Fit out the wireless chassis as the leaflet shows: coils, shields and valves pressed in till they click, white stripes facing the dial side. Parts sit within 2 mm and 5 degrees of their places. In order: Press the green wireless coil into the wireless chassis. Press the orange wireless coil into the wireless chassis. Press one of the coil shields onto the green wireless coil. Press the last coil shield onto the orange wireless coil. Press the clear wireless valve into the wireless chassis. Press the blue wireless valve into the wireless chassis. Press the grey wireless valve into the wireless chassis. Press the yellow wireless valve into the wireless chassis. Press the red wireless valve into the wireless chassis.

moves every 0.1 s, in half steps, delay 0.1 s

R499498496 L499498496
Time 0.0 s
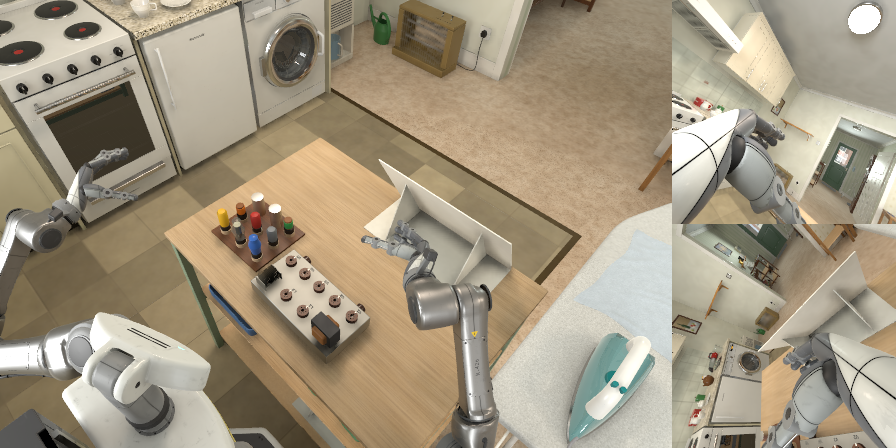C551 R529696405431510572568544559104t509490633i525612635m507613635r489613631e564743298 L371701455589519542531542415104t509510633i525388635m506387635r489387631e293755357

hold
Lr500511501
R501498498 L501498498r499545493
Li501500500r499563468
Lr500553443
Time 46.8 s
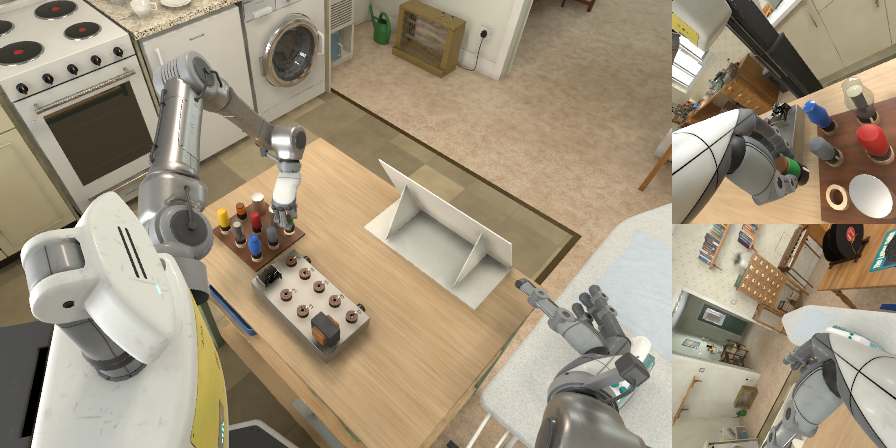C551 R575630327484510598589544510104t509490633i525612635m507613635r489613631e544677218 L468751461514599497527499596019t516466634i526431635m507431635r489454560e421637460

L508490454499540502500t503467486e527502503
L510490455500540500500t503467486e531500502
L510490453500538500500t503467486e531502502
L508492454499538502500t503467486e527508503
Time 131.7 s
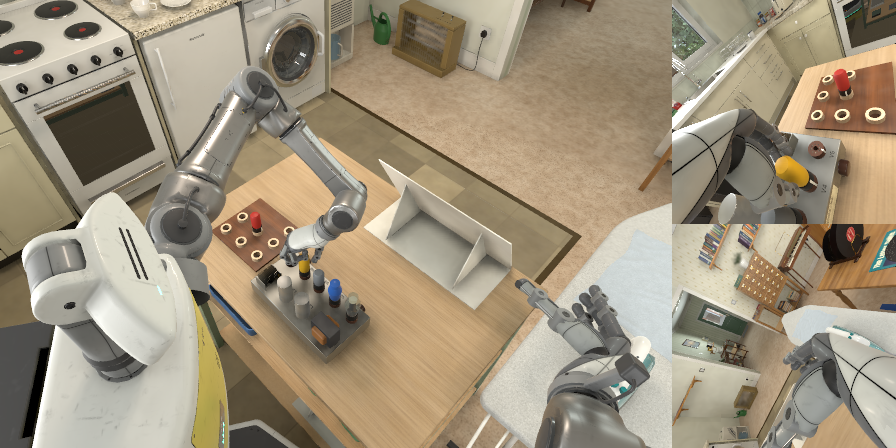C551 R575630327484510598589544510104t509490633i525612635m507613635r489613631e544677218 L481748425501600500600499502037t514476633i526423636m506423635r489455565e453646459

L488446509500506500500r500501504
L481442519500514500500
L469462534500524500500
L458490547500534500500
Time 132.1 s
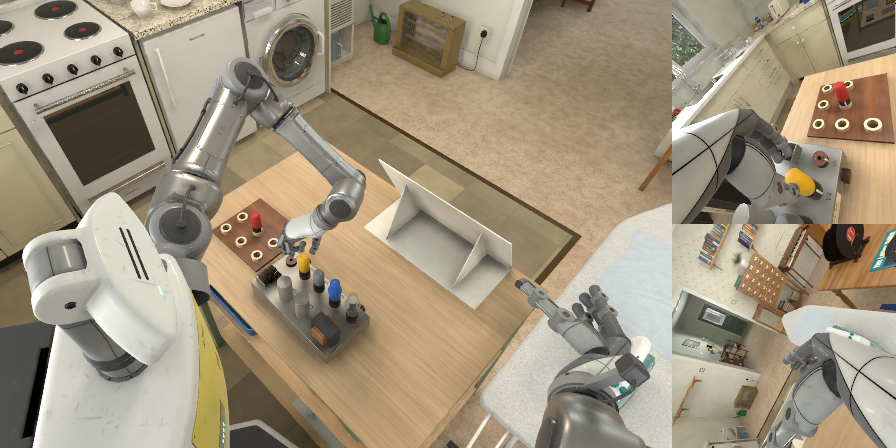C551 R575630327484510598589544510104t509490633i525612635m507613635r489613631e544677218 L479739427501600500600499498036t514476634i526423636m507423635r489456571e447640460

L453504554501538503500
L453504554501538503500
L452504551502538501500
L452504551502536501500
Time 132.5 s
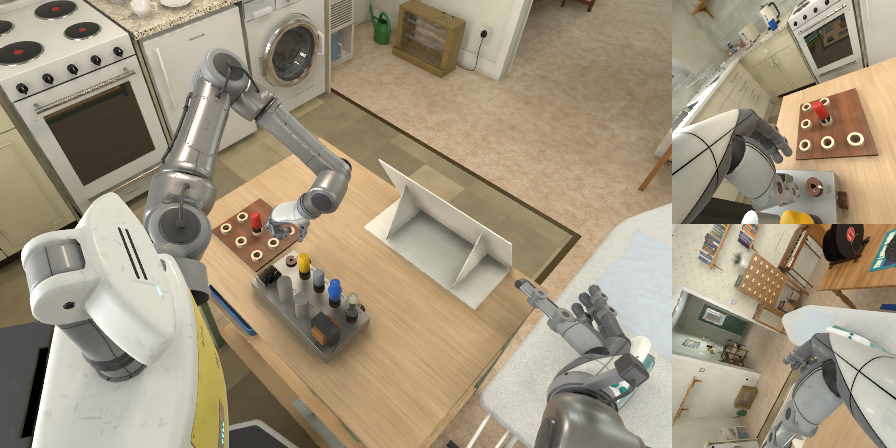C551 R575630327484510598589544510104t509490633i525612635m507613635r489613631e544677218 L470738438500600499596499472036t514476634i526423636m507423635r489456571e437636460

L452504553502538501500
L453504554502538501500
L454504552503538499500
L452504551503536499500
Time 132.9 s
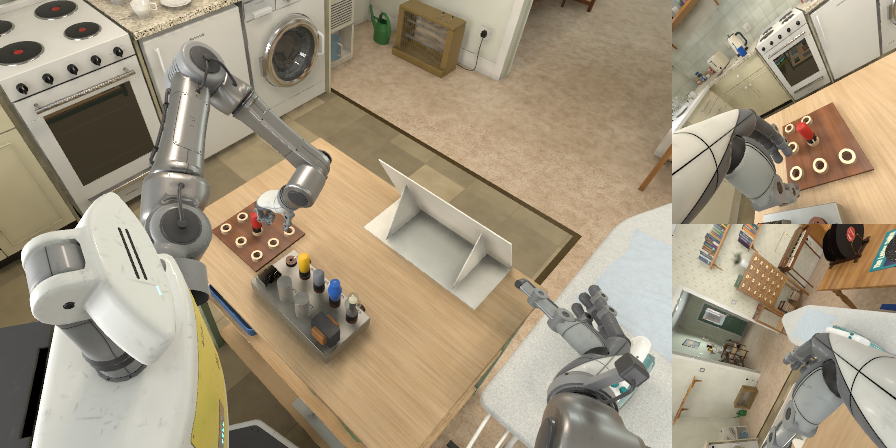C551 R575630327484510598589544510104t509490633i525612635m507613635r489613631e544677218 L460739451500600499583500444036t514476634i526423636m507423635r489456571e422631459

L452504553502536501500
L452504553502538501500
L453504554500538500500
L454506552501536498500
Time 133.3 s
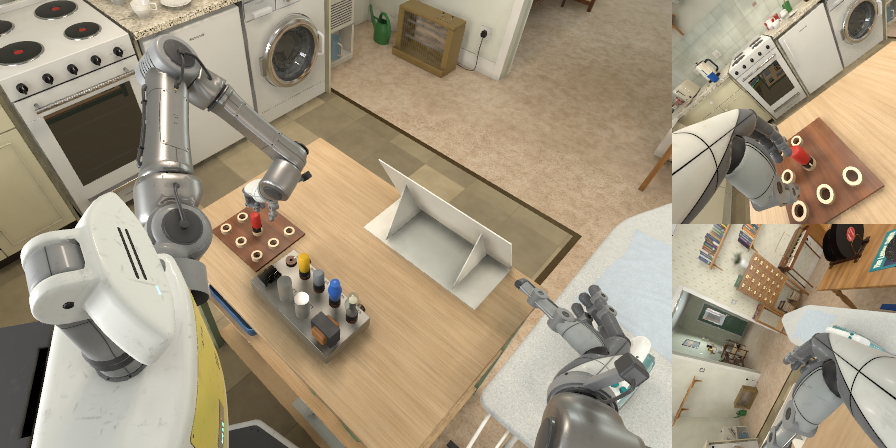C551 R575630327484510598589544510104t509490633i525612635m507613635r489613631e544677218 L452740462500600500567500426036t514476634i526423636m507423635r489456571e413627456

L456514546503534499500
L463526538503530499500
L479534522502518501500
L491534507
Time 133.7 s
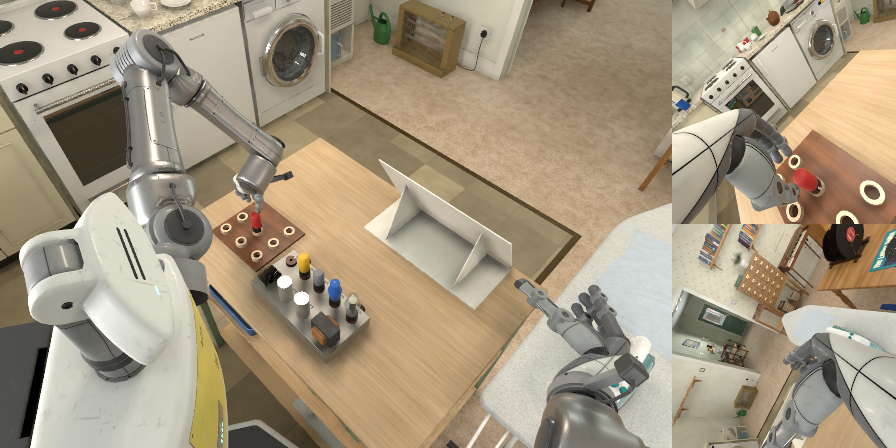C551 R575630327484510598589544510104t509490633i525612635m507613635r489613631e544677218 L443744472500600500547500412036t514476634i526423636m507423635r489456571e405624453

L500522500
hold
L498498495
hold
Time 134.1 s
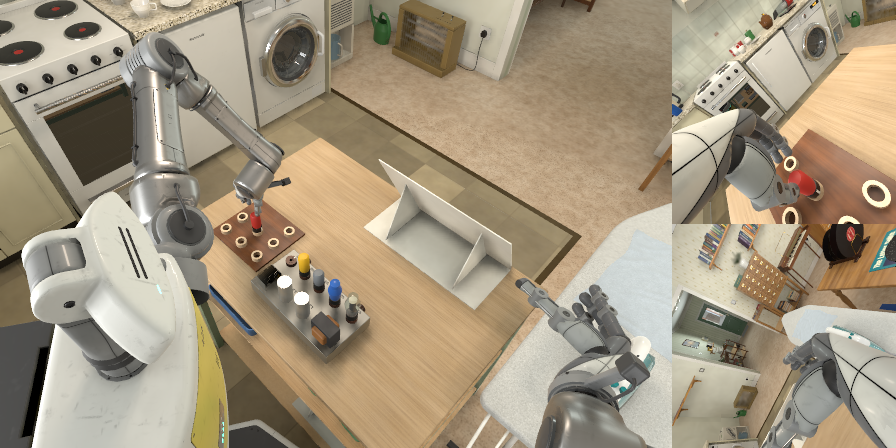C551 R576630327484510598589544510104t509490633i525612635m507613635r489613631e544677218 L442749473500600500545500411036t514476634i526423636m507423635r489456571e409626455

hold
hold
hold
L501498498
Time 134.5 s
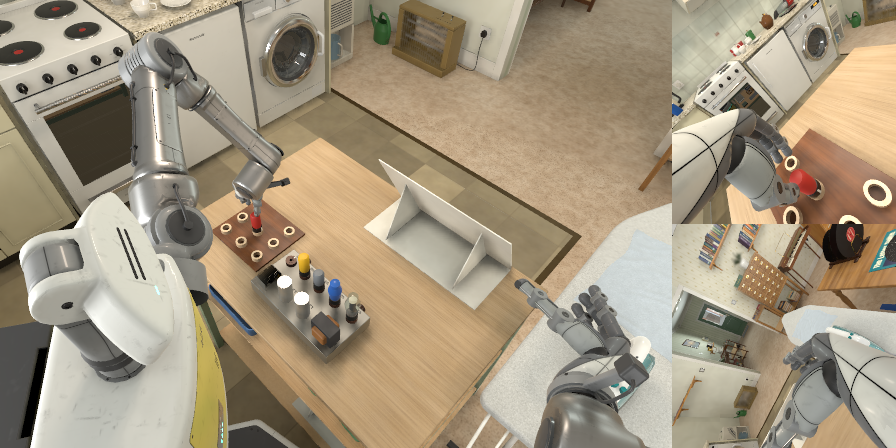C551 R575630327484510598589544510104t509490633i525612635m507613635r489613631e544677218 L442749473500600500545500411036t514476634i526423636m507423635r489456571e409626455

L501498498
hold
hold
hold
L498508495501504498500
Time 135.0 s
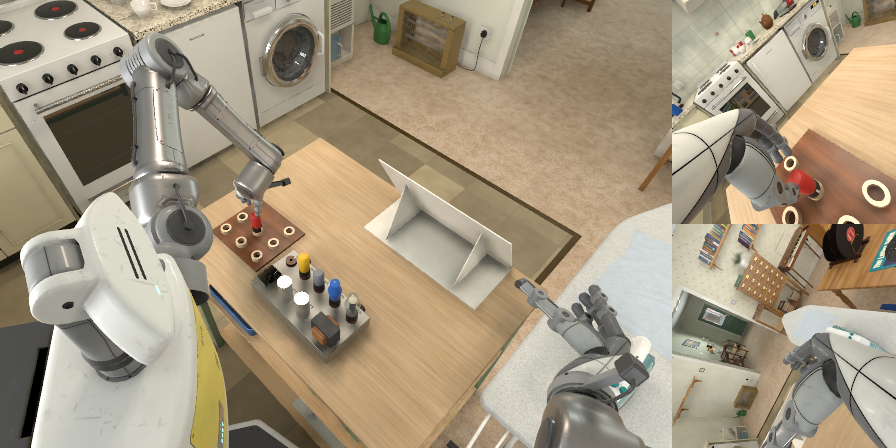C551 R575630327484510598589544510104t509490633i525612635m507613635r489613631e544677218 L442749473500600500545500411036t514476634i526423636m507423635r489456571e409626455

L494520492499508497500
L494534492500508500500
L498540495500506500500
L499536497
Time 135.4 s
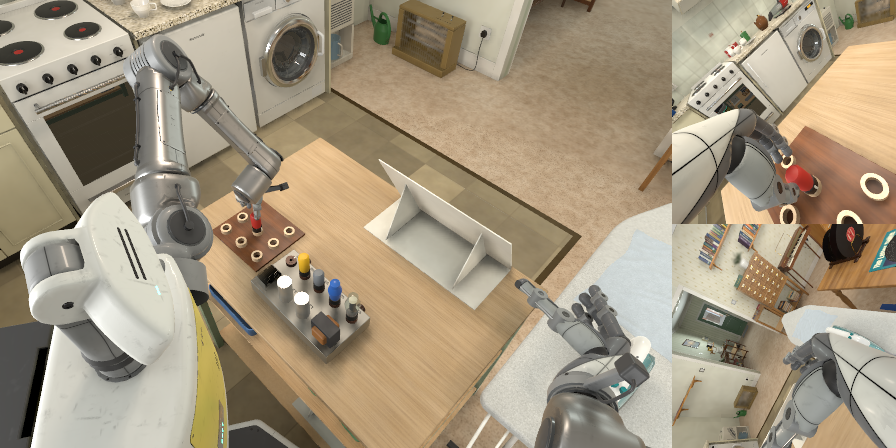C551 R575630327484510598589544510104t509490633i525612635m507613635r489613631e544677218 L442755472500600500541500409036t514476634i526423636m507423635r489456571e413630457

L499524497t500498500i500502500m500502500
L497512497t501495500i500506500m500505500
L497506497t501495500m500505500
Lt501495500i500506500m500505500
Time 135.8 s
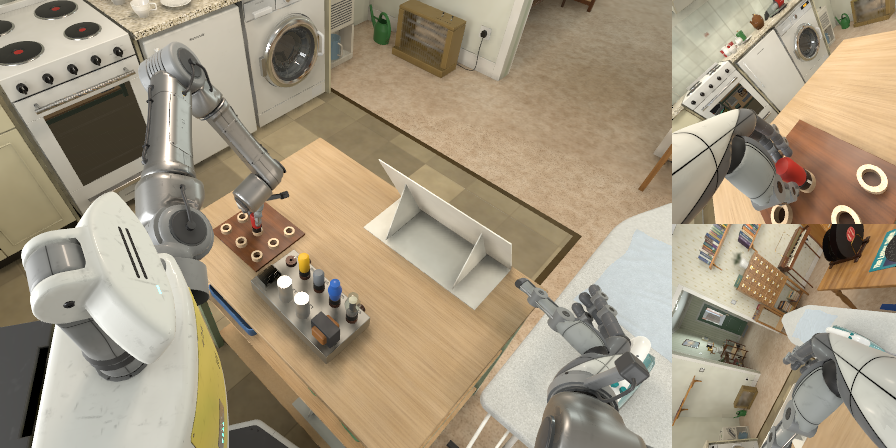C551 R575630327484510598589544510104t509490633i525612635m507613635r489613631e544677218 L442760472501600500540499408032t515474634i526425636m507425635r489456571e416632458

Lt501496500i500506500m500505500
Lt500501500i500503500m500501500
Lt501485496i498507498m500507497r500500499
Lt503469489i497514495m499513494r500500497
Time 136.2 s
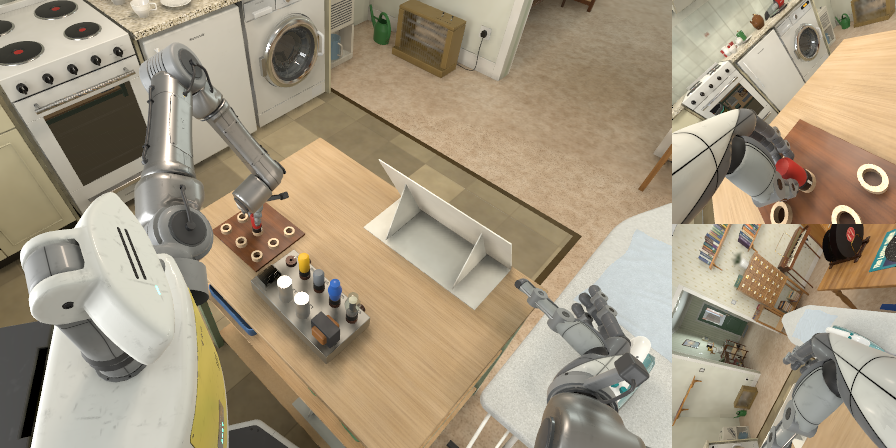C551 R575630327484510598589544510104t509490633i525612635m507613635r489613631e544677218 L442760472501600500540500408025t515472635i526431636m507430636r489456571e416633458

Lt505458481i497519492m499519491
Lt505460482i497520492r500500497
Lt505461482i497522491m500520491r500500497
Lt504462483r500500497
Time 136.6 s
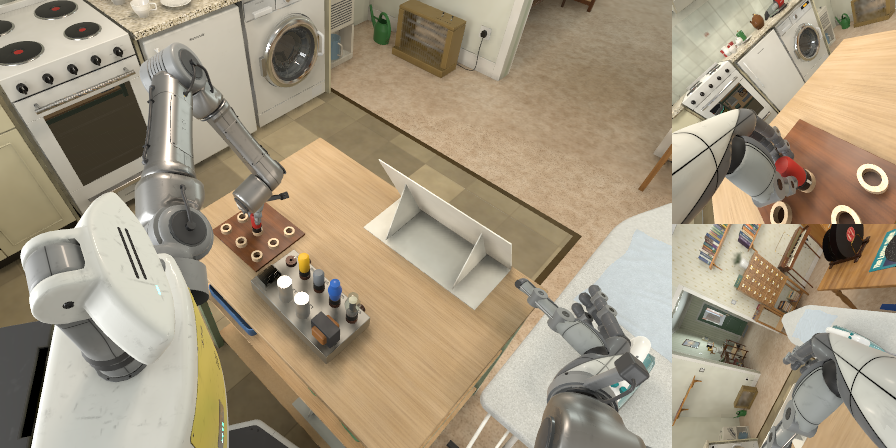C551 R575630327484510598589544510104t509490633i525612635m507613635r489613631e544677218 L442760472501600500540500408021t516467633i526431635m506430635r489456568e416633458

Lt504461483r500500497
L499488497t504461482i495521492r500499497
L499468497t504461482r500499497
L503448492500496500500t504461482r500499497
